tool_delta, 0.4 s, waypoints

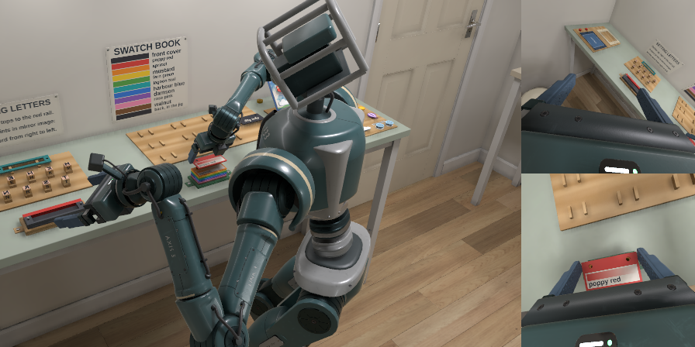R -111 854 1405, -29 85 44, 83 0 56, 99. L -310 619 822, -82 48 32, 27 -17 95, 110. Base. Camera 934, 4 54 84, 100 -7 0

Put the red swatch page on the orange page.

R498500502500500500487 L500500500 B500500500
